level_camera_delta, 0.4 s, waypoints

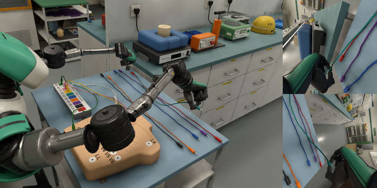R 250 537 755, 36 87 -35, 58 9 81, 2, tips 17 35 106, 18 58 107, 6 45 62, -10 43 56, -22 42 51. L -67 625 1322, -35 76 55, -84 0 -54, 1, tips 18 -35 106, 18 -58 108, 7 -44 63, -10 -42 56, -22 -42 51. Base. Camera 1523, 3 53 84, 100 -5 0

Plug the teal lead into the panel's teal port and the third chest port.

R464484482505501505498t501506497i501495498m500499500r500500500l500500500 L462436454491502497499t501490495i502511494m500500500r500499499l500500500 B500500500
